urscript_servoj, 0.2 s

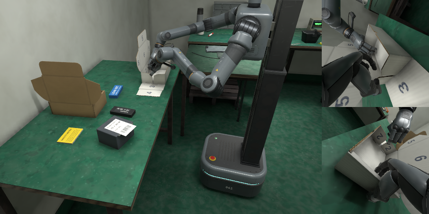R joints 54 44 -58 82 89 -53 -61, 644 -94 26, 26 -3 -97, -4 100 -4, 57, tips 17 10 124, 27 83 125, 6 84 125, -16 83 121. L joints 19 36 -32 113 36 -56 -41, 598 111 70, 55 13 -82, -24 97 -1, 13, tips 17 -25 109, 26 -66 108, 6 -43 71, -13 -41 64. Torso joints 643. Base. Camera 123 1356 662, 27 -80 -54, -95 -30 -2
servoj([0.9371, 0.7621, -1.0162, 1.4276, 1.5587, -0.9287, -1.0646]) # right
rq_move(104) # right
set_thumb([0.017, 0.010, 0.124]) # right
set_index([0.027, 0.083, 0.125]) # right
set_middle([0.006, 0.084, 0.125]) # right
set_ring([-0.016, 0.083, 0.121]) # right
servoj([0.3279, 0.6290, -0.5592, 1.9731, 0.6274, -0.9810, -0.7113]) # left
rq_move(219) # left
set_thumb([0.017, -0.025, 0.109]) # left
set_index([0.026, -0.066, 0.108]) # left
set_middle([0.006, -0.043, 0.071]) # left
set_ring([-0.013, -0.041, 0.064]) # left
set_torso([0.643])
set_base([0.000, 0.000, 0.0000])

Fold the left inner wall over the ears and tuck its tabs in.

servoj([0.9444, 0.7292, -1.0275, 1.3768, 1.5594, -0.9394, -1.0823]) # right
rq_move(105) # right
servoj([0.4107, 0.6493, -0.5127, 1.9864, 0.8085, -1.1439, -0.6586]) # left
set_thumb([0.018, -0.025, 0.108]) # left
set_index([0.026, -0.067, 0.109]) # left
set_middle([0.006, -0.044, 0.074]) # left
set_ring([-0.013, -0.040, 0.066]) # left
set_base([0.000, 0.000, 0.0001])
